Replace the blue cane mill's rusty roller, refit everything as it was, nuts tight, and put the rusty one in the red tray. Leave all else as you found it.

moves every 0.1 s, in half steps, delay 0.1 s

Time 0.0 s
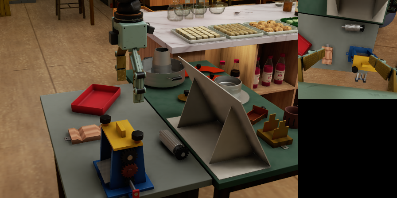C526 R484632531500600500535500406176e566469497

hold
B505500500
B517500500
B532500500
B544500500
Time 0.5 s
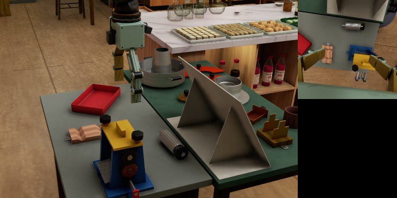C526 R476632528499600500535500406176e560469494

B548501500
B544501500
B534500500
B517500500
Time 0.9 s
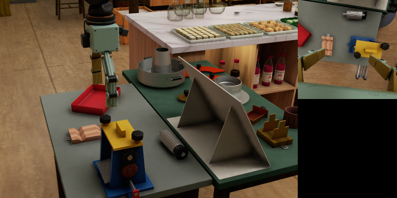C526 R460632522500600500535500406176e543469488

hold
hold
hold
hold
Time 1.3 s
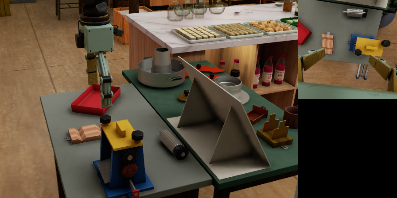C526 R460632522500600500535500406176e542469487

hold
hold
R502494496500514500460
R504488492500528500460
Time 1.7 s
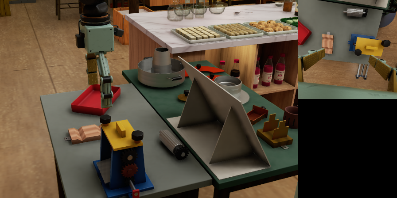C526 R460632522500600500532500405176e542469487

R505490486500534500460
R505496484500536500460
R507500482499534498460
R510500483499534498460
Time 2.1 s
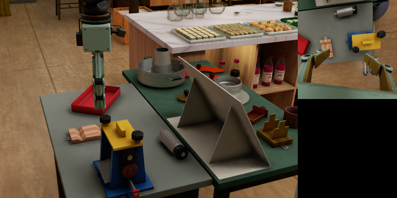C526 R462630518500600500503500400123e544467485

R510500483500534500460
R508500481500534500460
R508498481500534500460
R507500482500534500460
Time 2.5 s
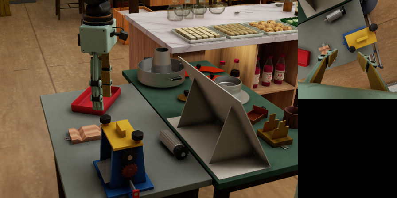C526 R464630514500600501477501403065e545466483

R506500481498534501472
R506502481497534500500
R508506484499534498500
R508510484499534498500
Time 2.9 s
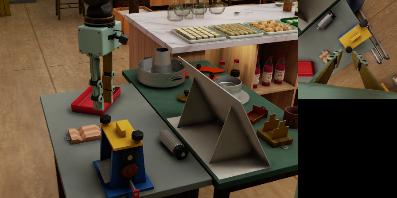C526 R465631511500600500456500410045e546465481

R506514488500534500500
R502516496500532500500
R500510497500520500500
R500504500
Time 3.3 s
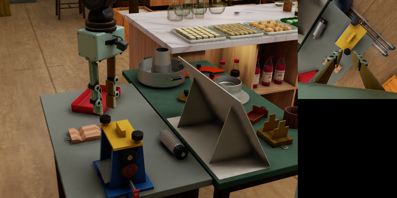C526 R466634509500600500437500422045e544466481

hold
hold
R500520500
R500540500
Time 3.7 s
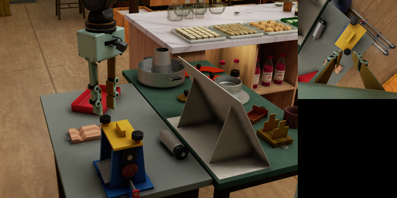C526 R466636509500600500437500422045e544466481

R500550500
R500540500
R500520500
hold
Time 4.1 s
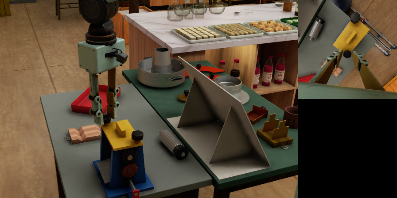C526 R466643509500600500437500422045e539470483

hold
R500500500500500500476
hold
hold
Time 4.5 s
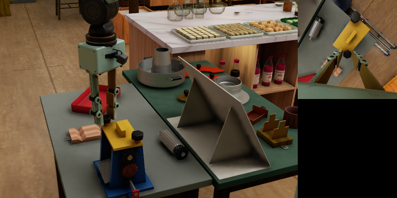C526 R466643509500600500437500422035e539470483

hold
hold
hold
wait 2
R500500500500466500500
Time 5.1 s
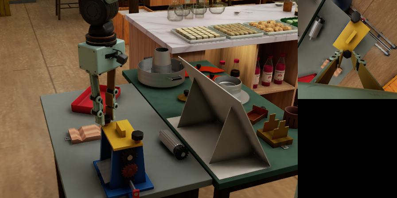C526 R466643509500600500438500422034e539470483

R500500500500432500500
R500500500500416500500
R500500500500416500500
R500500500500416500500
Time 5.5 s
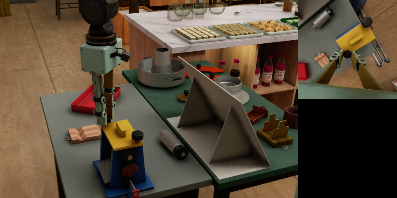C526 R466643509500600500481500402034e539470483

R500500500500418500500
R500500500500418500500
R500500500500416500500
R500500500500416500500
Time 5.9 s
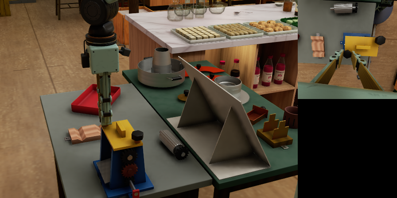C526 R466643509500600500542500409034e539470482

R500500500500416500500
R500500500500418500500
R500500500500418500500
R500500500499418498500
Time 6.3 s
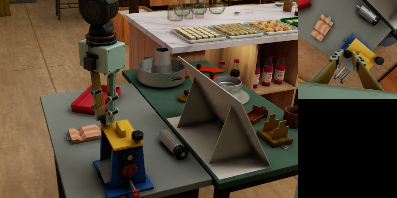C526 R466643509500600500587500450034e539470482

R500500500499416498500
R500500500500416500500
R500500500499416498500
R500500500499416498500
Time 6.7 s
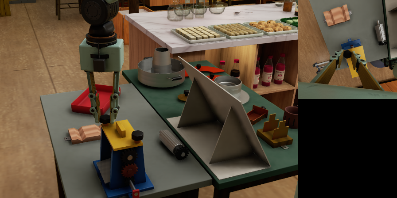C526 R466643509500600500599500511034e539470482

R500500500500418500500
R500500500500418500500
R500500500500416500500
R500500500500426500510
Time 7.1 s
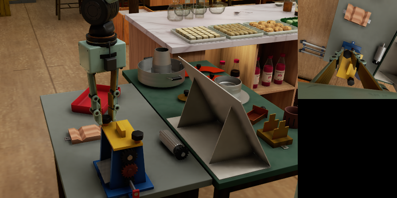C526 R466643509500600500575500567034e539470482

R499500498500458500508
hold
R500500500
R501500502500512500500
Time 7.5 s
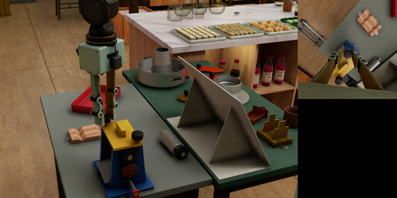C526 R466643509500600500554500584042e539470482

R500500500500542500500
R500500500500570500500
R500500500500582500500
R500500500500584500500
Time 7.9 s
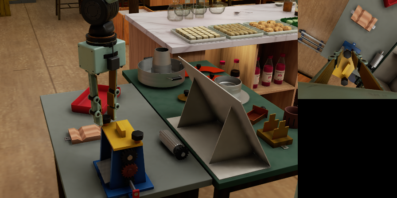C526 R466643509500600500580500559042e539470482

R500500500500584500500
R500500500500584500500
R500500500500584500500
R500500500500584500500
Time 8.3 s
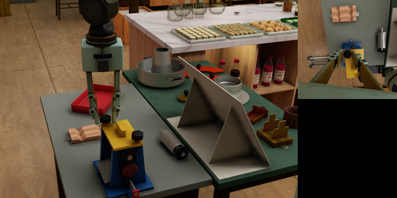C526 R466643509500600500600500501042e539470482

R500500500500582500500
R500500500499582498500
R500500500499584498500
R498500501500584500500
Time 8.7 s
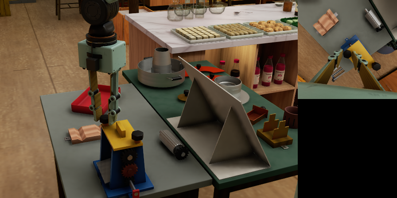C526 R466643509500600500577499436042e539470483

R500500500500584500500
R500500500500582500500
R500500500500582500500
R500500500500584500500
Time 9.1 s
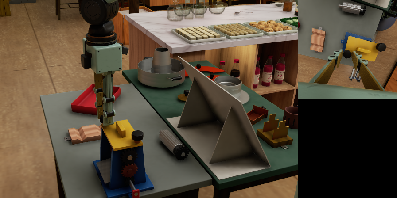C526 R466643509500600500525500403042e539470483

R500500500500584500500
R500500500500584500500
R500500500500582500500
R500500500500582500500
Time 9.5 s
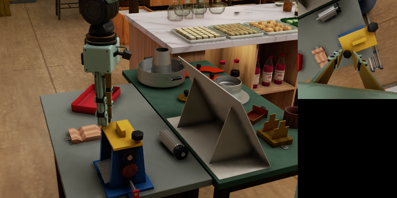C526 R466643509500600500470500404042e539470483

R500500500500582500500
R500500500500584500500
R500500500499584498500
R500500500499582498500
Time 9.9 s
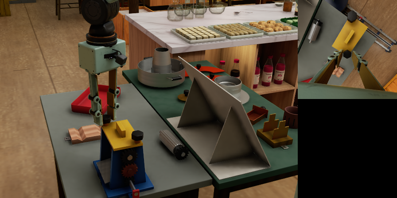C526 R466643509500600500420500440042e539470483

R500500500500580500500
R500500500500580500500
R500500500500580500500
R500500500500580500500
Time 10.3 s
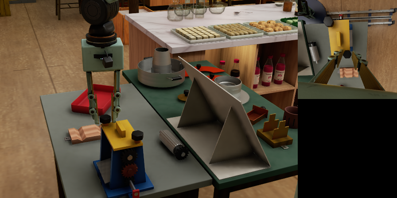C526 R466643509500600500400500496042e539470483

R500500500500580500500
R500500500500580500500
R500500500500580500500
R500500500500580500500
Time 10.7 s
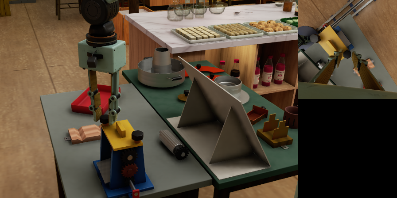C526 R466643509500600500419500559042e539470483

R500500500500580500500
R500500500500576500500
R500500500500548500500
R500500500
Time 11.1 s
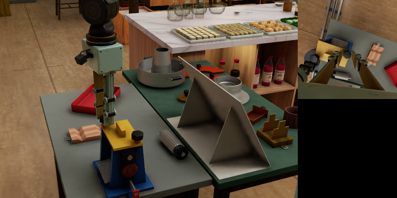C526 R466643509499600500457500590042e539470483

hold
R500500500500500500479
R500500500
hold
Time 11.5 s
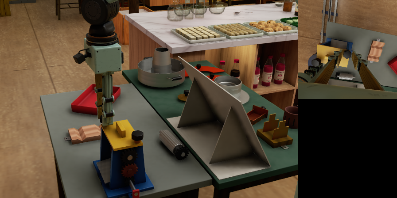C526 R466643509500600500459500591041e539470483

hold
hold
hold
hold
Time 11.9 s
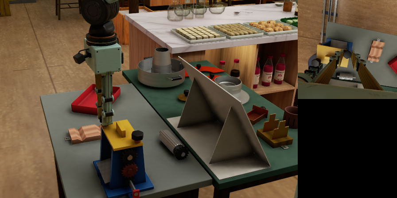C526 R466643509500600500459500591034e539470483

hold
R500500500500466500500
R500500500500432500500
R500500500500418500500
R500500500500420500500
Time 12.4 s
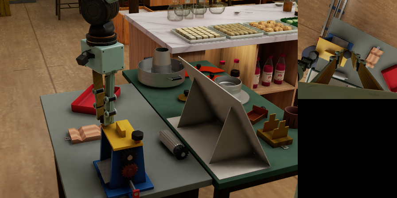C526 R466643509500600500427500568034e539470483

R500500500500420500500
R500500500500420500500
R500500500500420500500
R500500500500420500500
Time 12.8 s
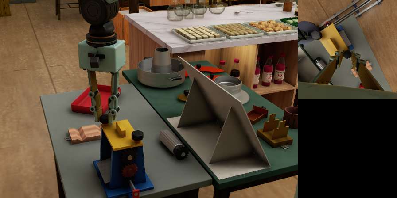C526 R466643509500600500401500515034e539470483

R498500501500420500500
R498500501500420500500
R498500501500418500500
R498500501500418500500
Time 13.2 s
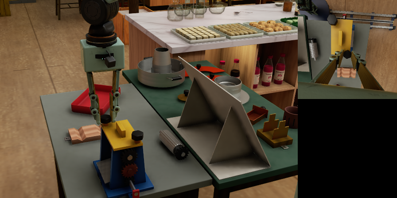C526 R466643509500600500414500450034e539470483

R498500501500418500500
R498500501500416500500
R498500501500416500500
R497500500500418500500
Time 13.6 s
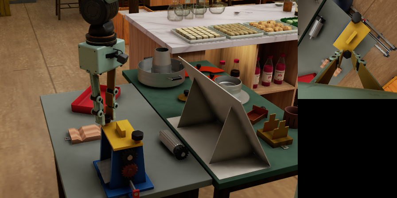C526 R466643509500600500453500412034e539470483

R497500500500418500500
R497500500500416500500
R497500500498416501500
R497500500498416501500
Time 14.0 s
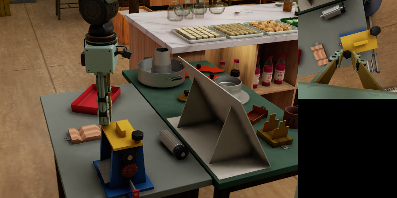C526 R466643509500600500513500401034e539470483

R497500500498416501500
R497500500498418501500
R497500500498418501500
R499500498498416501500
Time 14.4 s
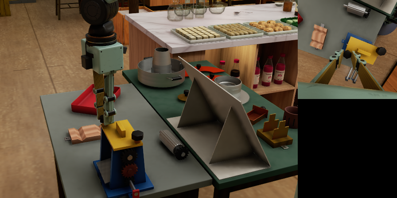C526 R466643509500600500568500427034e539470482

R499500498498416501500
R499500498498418501500
R499500498500418500500
R499500498499416498500
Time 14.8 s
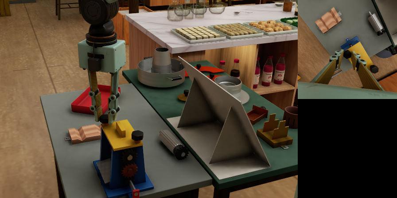C526 R466643509500600501598500481034e539470482

R499500498499416498500
R499500498500416500500
R499500498499416498500
R499500498499418498500
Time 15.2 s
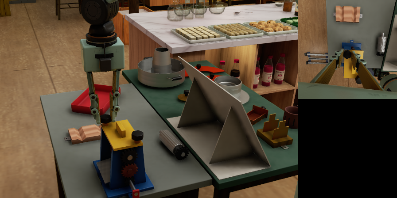C526 R466643509500600500587500549034e539470482

R499500498499418498500
R499500498500418500510
R499500498500444500507
R499500498499476498500
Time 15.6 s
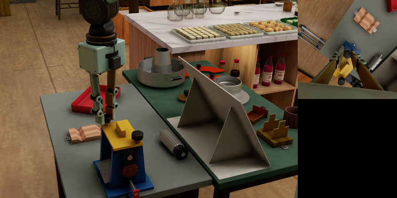C526 R466643509499600500556500583041e539470482

R500500500
R501500502500504500500
R500500500500530500500
R500500500500560500500
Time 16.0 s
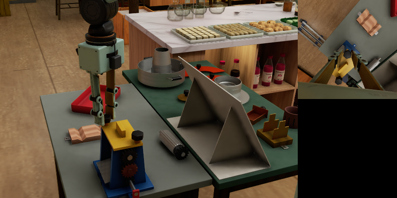C526 R466643509500600500566500575041e539470483

R500500500500576500500
R500498500500582500500
R500500500500582500500
R500500500500582500500
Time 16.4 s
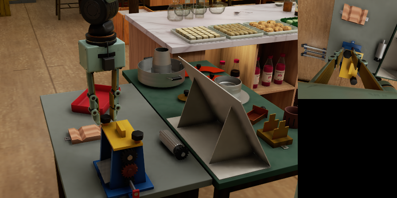C526 R466643509500600500595500532041e539470483

R500500500500580500500
R500500500500580500500
R500500500500582500500
R500500500500580500500
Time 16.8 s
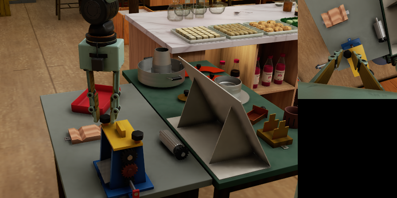C526 R466643509500600500596500472041e539470483

R500500500500580500500
R500500500500580500500
R500500500499582498500
R500500500499582498500
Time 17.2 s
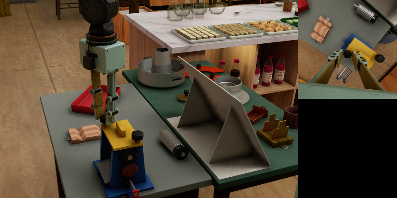C526 R466643509500600500563500422041e539470483

R500502500502580499500
R500500500502580499500
R500500500500582500500
R500500500500580500500
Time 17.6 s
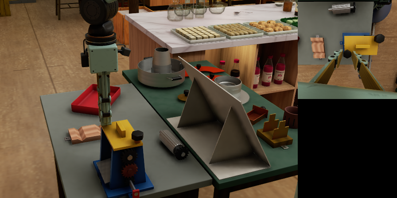C526 R466643509500600500500500400041e539470483

R502500499500580500500
R500500500500580500500
R500500500500580500500
R500500500500582500500
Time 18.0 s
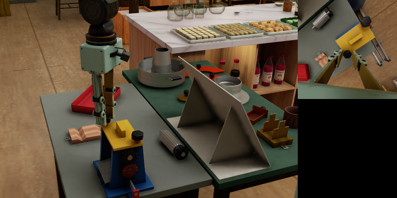C526 R466643509500600500443500418041e539470483

R500500500500582500500
R500500500500580500500
R500500500500580500500
R500500500500580500500
